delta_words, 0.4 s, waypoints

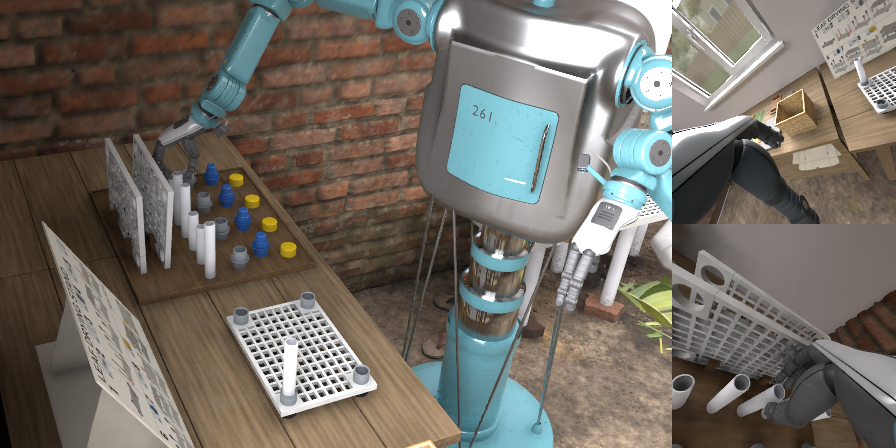R -287 895 1607, 0 100 0, -100 0 0, 31, tips 15 23 124, 21 69 126, 4 69 126. L 430 727 1037, 0 100 0, 58 0 81, 96, tips 15 12 123, 21 -106 124, 4 -106 125. Base. Camera 1037, 4 53 85, 100 -7 0

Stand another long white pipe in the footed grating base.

R down 40 tipaway 0 close 15t500506500i500491500m500491500 L right 0 B500500500
